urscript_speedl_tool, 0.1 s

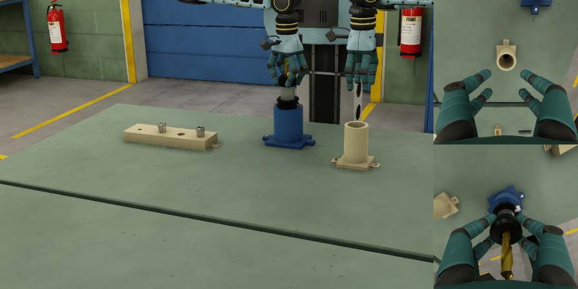R 176 434 1659, 0 100 0, -61 0 79, 29, tips 20 -21 129, 19 23 130, -19 22 130, -19 -21 130. L 338 398 1466, 0 100 0, 45 0 89, 47, tips 19 31 131, 19 -32 131, -19 -32 131, -19 31 131. Base. Camera 619, -2 35 94, 100 5 0

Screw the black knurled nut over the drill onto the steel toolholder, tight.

speedl(in_tool([0.000, 0.000, 0.000, 0.00, 0.00, 1.97]), a=5) # right
rq_move(223) # right
set_thumb([0.000, 0.000, 0.000]) # right
set_index([0.000, 0.000, 0.000]) # right
set_middle([0.000, 0.000, 0.000]) # right
set_ring([0.000, 0.000, 0.000]) # right
speedl(in_tool([0.000, 0.000, 0.000, 0.00, 0.00, 0.00]), a=5) # left
rq_move(149) # left
set_thumb([0.000, 0.000, 0.000]) # left
set_index([0.000, 0.000, 0.000]) # left
set_middle([0.000, 0.000, 0.000]) # left
set_ring([0.000, 0.000, 0.000]) # left
set_base([0.000, 0.000, 0.00])
